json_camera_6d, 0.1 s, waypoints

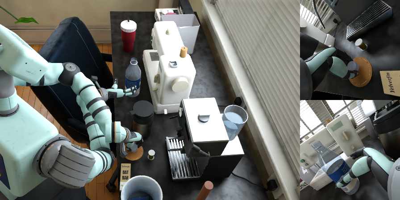R -114 -76 1312, 39 -54 75, 91 36 -21, 81, tips 12 -10 103, 17 89 104, 4 90 105. L -69 201 1191, -11 65 76, -80 39 -45, 27, tips 13 -20 104, 17 -59 105, 3 -59 105. Camera 1082, 8 -64 -77
{"right": {"position": [-0.114, -0.076, 1.312], "rotation": [0.157, -0.759, -0.632, 0.907, 0.363, -0.211], "gripper": 0.081, "thumb": [0.012, -0.010, 0.103], "index": [0.017, 0.089, 0.104], "middle": [0.004, 0.090, 0.105]}, "left": {"position": [-0.069, 0.201, 1.191], "rotation": [0.584, 0.657, -0.477, -0.804, 0.389, -0.450], "gripper": 0.027, "thumb": [0.013, -0.020, 0.104], "index": [0.017, -0.059, 0.105], "middle": [0.003, -0.059, 0.105]}}

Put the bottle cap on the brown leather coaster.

{"right": {"position": [-0.114, -0.076, 1.312], "rotation": [0.155, -0.760, -0.631, 0.911, 0.358, -0.207], "gripper": 0.081, "thumb": [0.013, -0.010, 0.103], "index": [0.017, 0.089, 0.103], "middle": [0.004, 0.090, 0.105]}, "left": {"position": [-0.069, 0.212, 1.205], "rotation": [0.615, 0.642, -0.458, -0.780, 0.410, -0.473], "gripper": 0.012, "thumb": [0.014, -0.034, 0.100], "index": [0.017, -0.051, 0.103], "middle": [0.003, -0.053, 0.104]}}
